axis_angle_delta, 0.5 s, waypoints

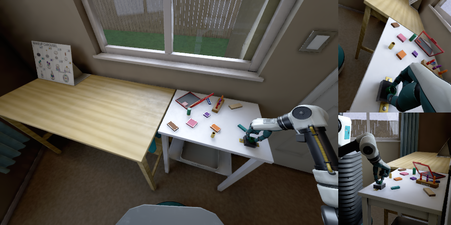R 479 -396 41, -7 -1 -100, 50 86 -5, 8, tips 15 32 124, 15 63 125, 6 45 63, -10 42 56, -22 42 51. Base. Camera 147 -1 564, 69 4 -73, 4 -100 -1

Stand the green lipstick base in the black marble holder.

position: 0.0 0.0 -0.3; gripper: 0.0; thumb: 0.1 0.6 -0.1; index: 0.1 -0.6 -0.1; middle: 0.0 0.0 0.0; ring: 0.0 0.0 0.0; little: 0.0 0.0 0.0
base: 0.0 0.0 0.0
